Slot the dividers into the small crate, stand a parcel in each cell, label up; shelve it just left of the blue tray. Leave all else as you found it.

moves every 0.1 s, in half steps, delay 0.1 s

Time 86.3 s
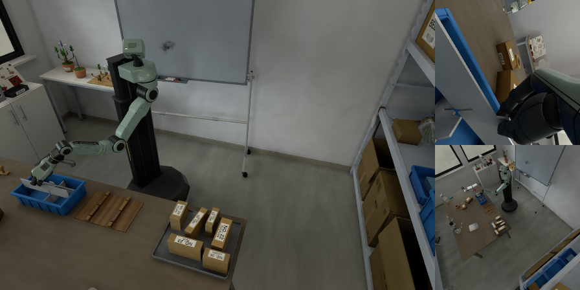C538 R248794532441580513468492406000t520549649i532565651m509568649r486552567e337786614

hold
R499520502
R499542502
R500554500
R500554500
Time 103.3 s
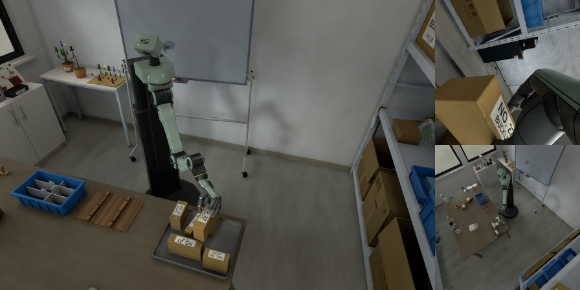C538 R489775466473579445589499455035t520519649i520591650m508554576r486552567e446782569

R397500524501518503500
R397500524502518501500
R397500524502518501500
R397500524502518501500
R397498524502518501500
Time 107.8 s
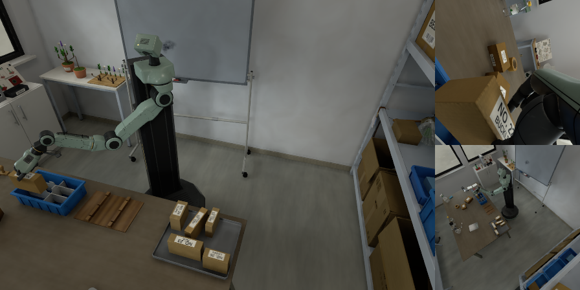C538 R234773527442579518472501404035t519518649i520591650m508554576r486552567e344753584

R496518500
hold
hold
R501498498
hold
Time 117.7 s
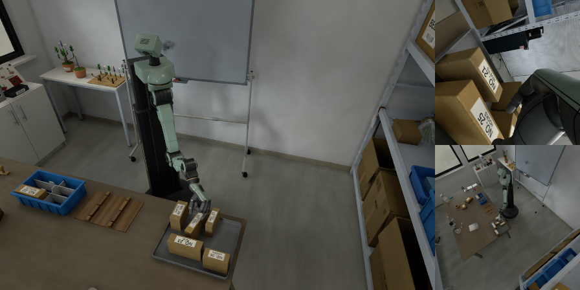C538 R480796478470579446587500451031t519521648i519591650m508552590r487548580e438792587

R502546504
R502538501
R500522500
R500508500
hold
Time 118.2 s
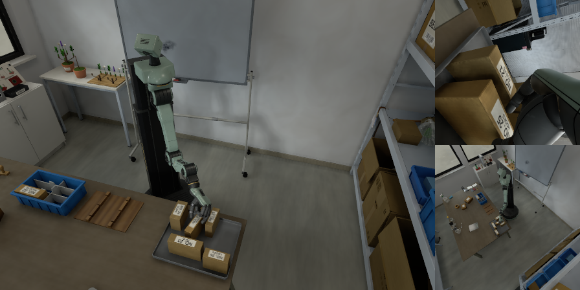C538 R481805479470579446587500451031t519521648i519591650m508552590r487548580e437794591

Rt500502500i500498500
Rt500505500i500495500
hold
R499500502t500504500i500495500
Rt500503500i500495500
Rt500503500i500495500
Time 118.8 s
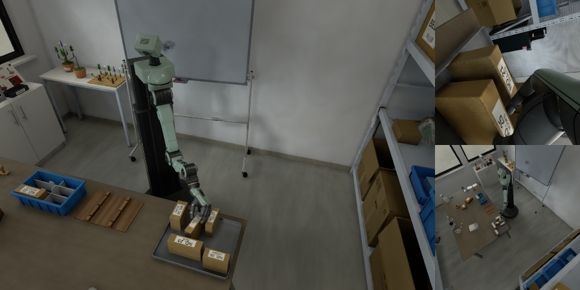C538 R481805479470579446587500451025t519525648i520586650m508552590r487548580e437794591

Rt500503500i500495500
Rt500502500i500497500
Rt501507499i501492498m500500497r500500497
Rt501513497i502487496m500499496r500500496
Rt501515497i502486496m500500496
Rt501516497i502486497m500500496r500500496
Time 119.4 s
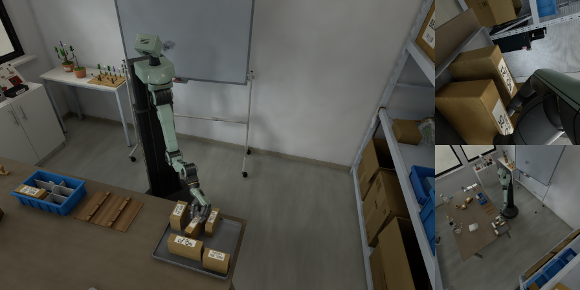C538 R481805479470579446587500451020t519528648i520581650m508552586r487548577e437794591

Rm500500496
Rm500500496r500500497
R498500499i502485496m500500496r500501497
hold
Rm500500496r500501497
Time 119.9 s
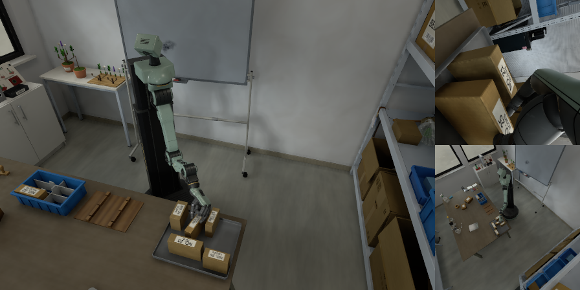C538 R480805479470579446587500451019t519528648i520581650m508552580r487549572e437794591

hold
Rm500501498r500501497
hold
hold
Rm500501499r500501499
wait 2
R500478500
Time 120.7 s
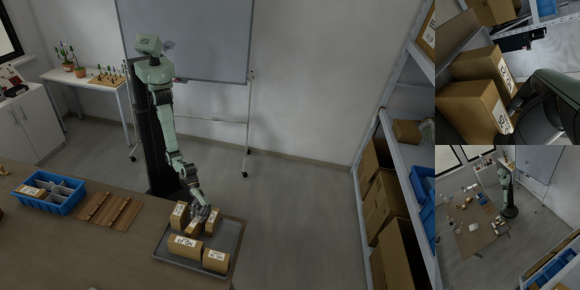C538 R480805479470579446587500451020t519528648i520581650m508554576r486551567e437794591

R500454500
R501432498
R500420500
R500412500
R496414502
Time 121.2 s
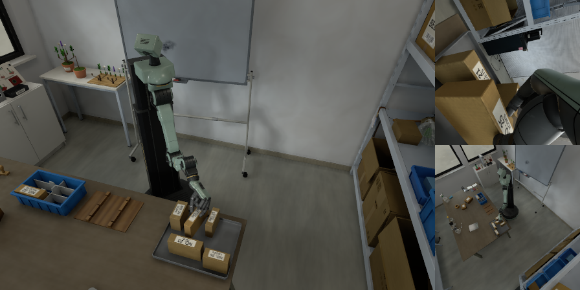C538 R480787479470579446587500452020t519528649i520581650m508554576r486551567e440791583

R473428509
R445446521502502501500
R421470529502504501500
R405490533500506500500
R401500536500506500500
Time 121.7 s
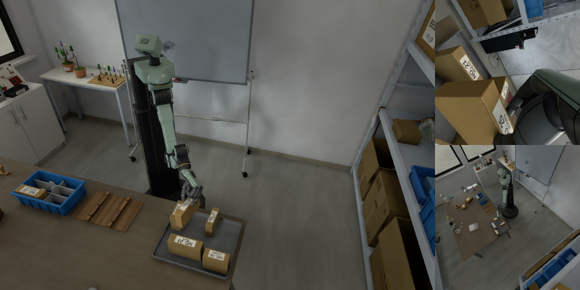C538 R467775484469579446587500450020t519528649i520581650m508554576r486551567e438789580

R401500536
R400500537502506501500
R398500536502506501500
R401500536502508501500
R401500536502510501500
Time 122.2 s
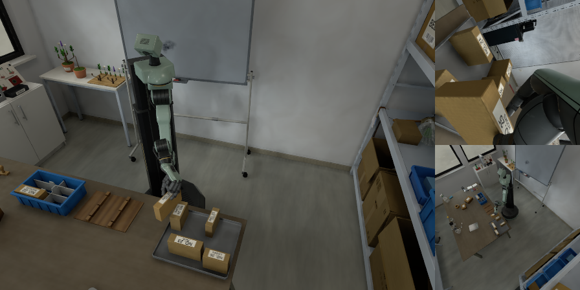C538 R439774494467579448584499447020t519528649i520581650m508554576r486551567e426794588

R401500536502512501500
R399502535502516501500
R400500533501520503500
R402500534501522503500
R402500534502524501500
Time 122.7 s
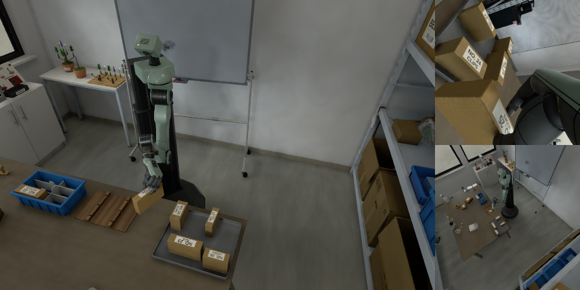C538 R409774504459579453575500434020t519528649i520581650m508554576r486551567e416797596

R400500533502526501500
R401500531502528501500
R401500531500530500500
R401500531499532502500
R402500530501536503500
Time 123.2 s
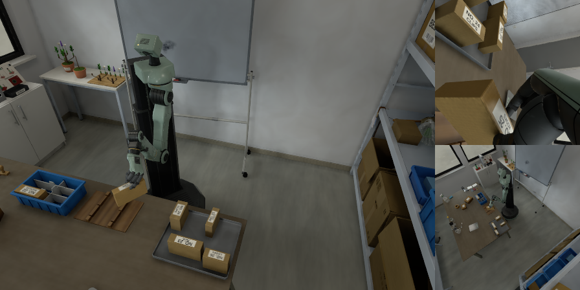C538 R384774512451579464558499419020t519528649i520581650m508554576r486551567e411797599

R402500530502538501500
R403500528502538501500
R403500528501538503500
R403500528501536503500
R402500530499534502500
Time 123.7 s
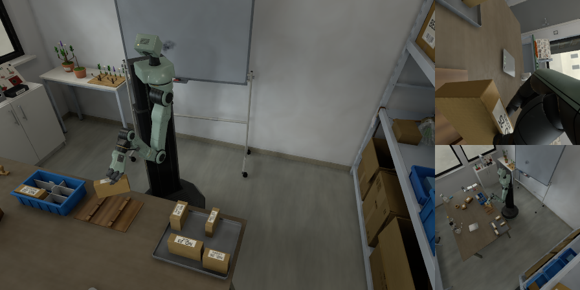C538 R357774521441579483527500404020t519528649i520581650m508554576r486551567e406797599

R401498528499534502500
R398500529502532501500
R398500529502528501500
R400498530499526502500
R400496530499524502500
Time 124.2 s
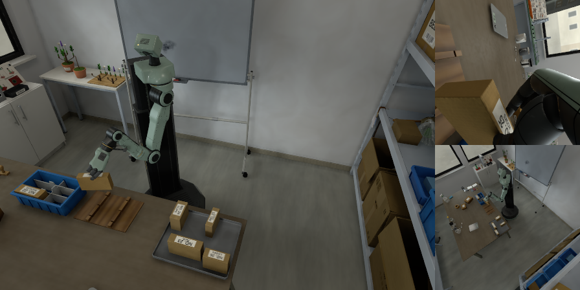C538 R330774529439579501499500400020t519528649i520581650m508554576r486551567e397794597

R399498532501520503500
R397498531501518503500
R397498531501516503500
R399498532499514502500
R399496532499510502500
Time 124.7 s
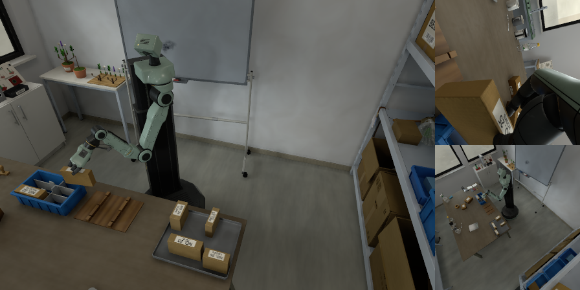C538 R302773538440579511482500402020t519528649i520581650m508554576r486551567e385790596

R399496532499508502500
R399496532499506502500
R399496532501504503500
R399498532502504501500
R400498533500504500500
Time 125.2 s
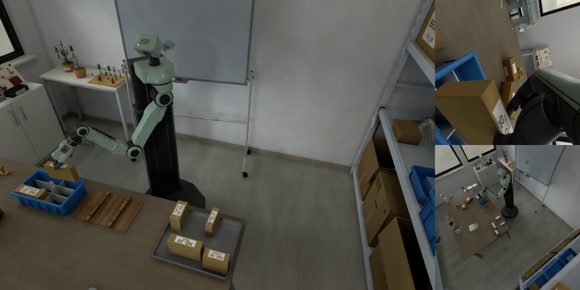C538 R274773547441579515476501403020t519528649i520581650m508554576r486551567e370783597

R400496533499504502500
R400496533
R407500530499502502500
R419506526499504502500
R447520517
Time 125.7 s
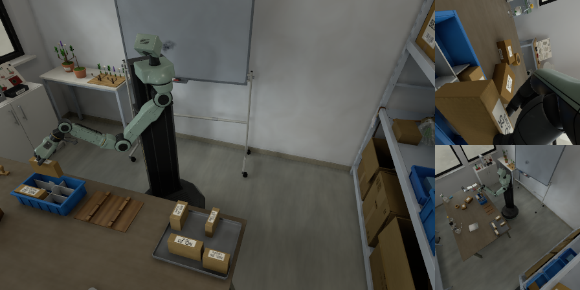C538 R247772556442579517473501404020t519528649i520581650m508554576r486551567e354772600

R476528509
R493520503
hold
R500500500
hold
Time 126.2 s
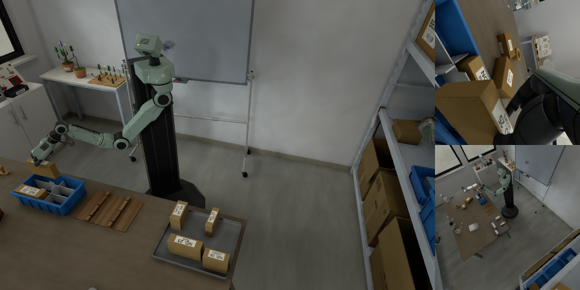C538 R242777557441579518472500404020t519528649i520581650m508554576r486551567e352770601

R501502498t502515497i502486497
R504510498499500502500
R504520498
R503524499
R502524501
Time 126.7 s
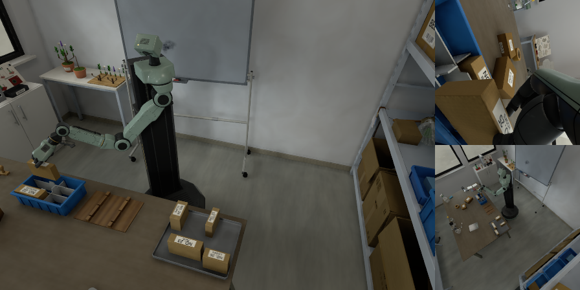C538 R242780557441579517472500404020t520528649i520581650m508554576r486551567e353771601

R498520503
R497518505
R497520505
R499522502
R502530501
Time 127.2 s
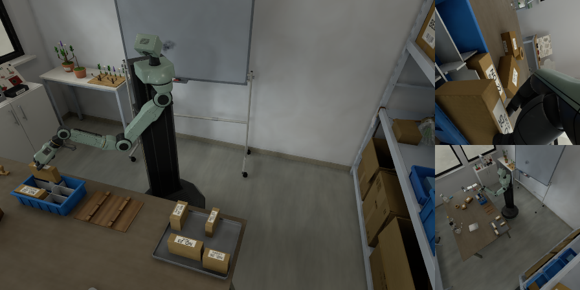C538 R241787558441579517472500404020t520528649i520581650m508554576r486551567e355773603

R502538501
R502548501
R500552500
R502550501
R503542499
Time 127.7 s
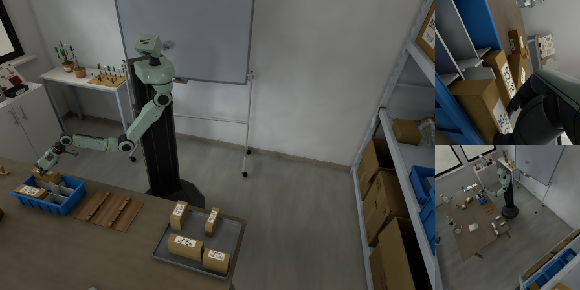C538 R242800558441579517472500404020t520528649i520581650m508554576r486551567e358777604

R501530498
R500520500
R502508501
hold
R500504500
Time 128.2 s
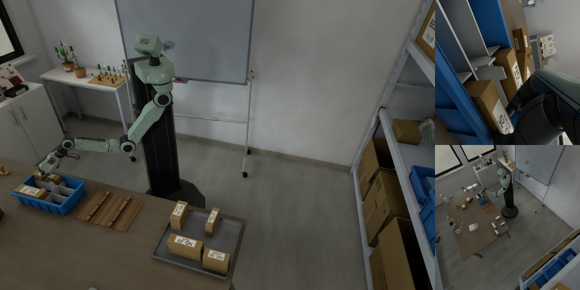C538 R242804558440578517472500404020t518529648i520582650m508554576r486551567e360778604

hold
Rt502511498i502489498
Rt501504499i501496499
R501504503t500499500i499500500
Ri499500500
Rt501499500i500500499
Rt501499500i500500499
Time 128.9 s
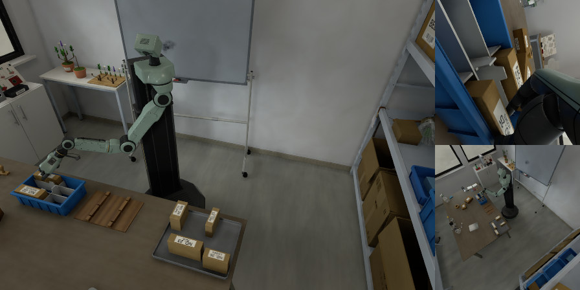C538 R242804558440578518472500404022t517528648i520584651m508554576r486551567e360778604

Rt502496500i500502499
Rt502495500i500503500
hold
Rt503496501i500501501
R499498502t502499500m500499503r500499502
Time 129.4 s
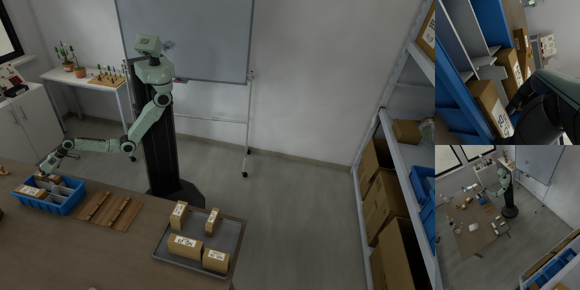C538 R242805558441579518472500404028t518523648i520587650m508554576r486551567e360778604

Rt501501500r500499503
R501496503t500501500
R502478501m500500501
R505460499t500499500i500502499m500500504r500499503
R526458492500496500500t500497500i500504499m500500507r500499506
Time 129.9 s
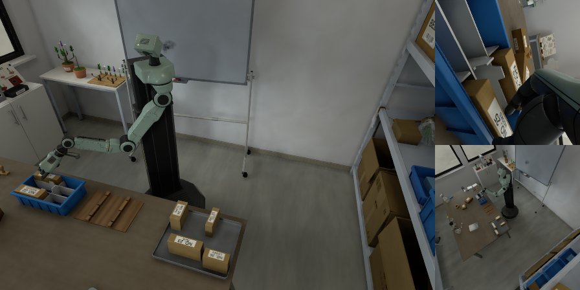C538 R242801558440578517472500404027t519523648i520587650m508553579r486550570e359778604

R553470486500492500500i500504500m500500507r500499506
R577484477500490500500t500499500m500500506r500499506
R595494471500486500500
R600502470500486500500m500500502
R602504471501486498500m500500501r500500501
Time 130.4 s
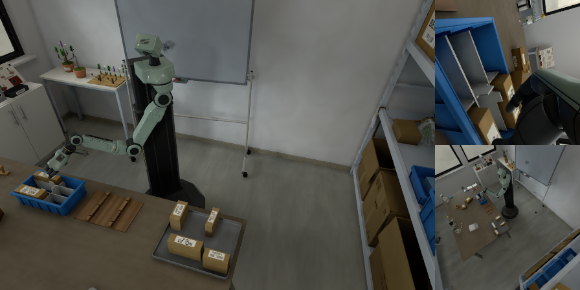C538 R263796552438578510482499402032t519521648i520592650m508553588r487548579e372786605

R601504473501486498500
R599502472501486498500
R600502470501484498500
R600502470501484498500m500500501
R600502470501486498500
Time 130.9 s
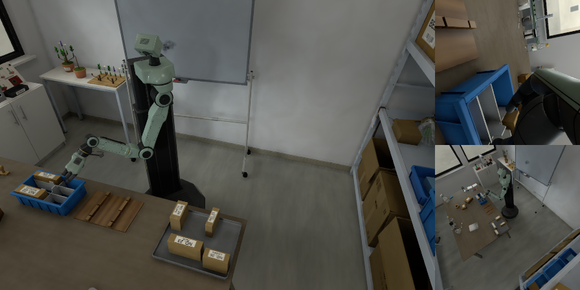C538 R288796545437578503495500400032t519521648i520592650m508553589r487548579e385793606

R600502470499486497500
R602502471499484497500
R600502470500484500500
R600502470500484500500
R601502473501484498500
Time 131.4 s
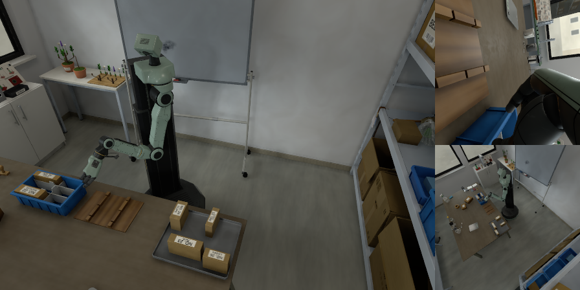C538 R316796536437578494509500400032t519521648i520592650m508553590r487548579e401798610

R601500473499484497500
R600500470499486497500
R600502470501484498500
R599502472500484500500
R599500472498484499500
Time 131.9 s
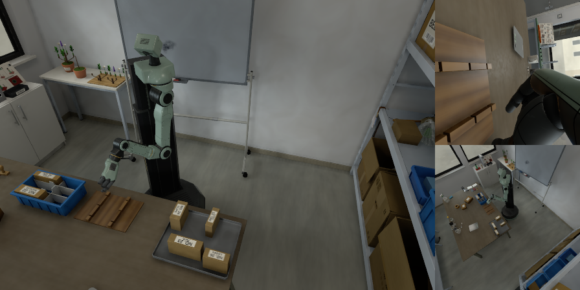C538 R344796528439578486523501403032t519521648i520592650m508553590r487548579e412800615

R599500472499484497500
R599500472499484497500
R599500472501484498500
R601500473500484500500
R601498473498484499500
